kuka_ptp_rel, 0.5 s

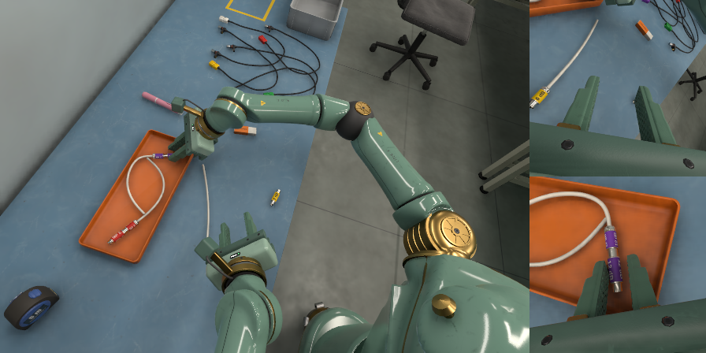R joints 114 53 -87 79 -108 64 -17, 765 -317 22, 57 27 -77, 44 -90 1, 22. L joints 134 17 -97 108 -116 36 63, 552 -149 126, 31 -80 -52, -71 -56 43, 40. Torso joints 87. Camera 528 77 706, 1 -52 -86, -95 -28 16

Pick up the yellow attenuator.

R: PTP_REL {A1 2.61, A2 1.79, A3 0.22, A4 3.78, A5 -0.37, A6 3.17, A7 0.28}
L: PTP_REL {A1 -1.06, A2 -6.93, A3 -0.08, A4 -7.88, A5 22.11, A6 -0.92, A7 -37.05}
